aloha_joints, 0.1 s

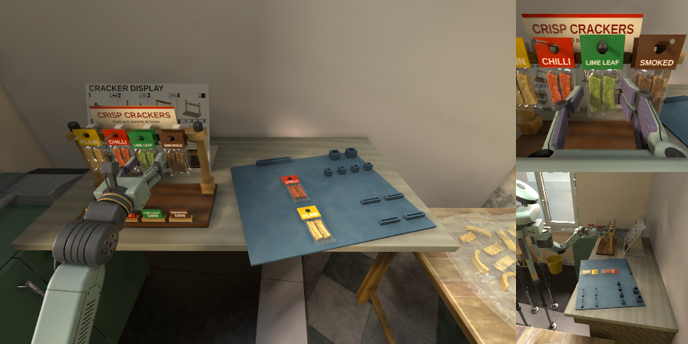R joints -80 49 63 130 129 44 -11, 787 78 174, 94 -34 0, -34 -94 0, 62. Torso joints 606. Base. Head -20 36. Camera 238 -30 492, 76 -28 -59, -34 -94 0
[-1.400, 0.848, 1.105, 2.272, 2.243, 0.774, -0.191, 0.51, 0.606, 0.000, 0.000, 0.000, -0.349, 0.628]

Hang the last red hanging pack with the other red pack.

[-1.400, 0.848, 1.105, 2.272, 2.243, 0.774, -0.191, 0.51, 0.606, 0.000, 0.000, 0.000, -0.352, 0.628]
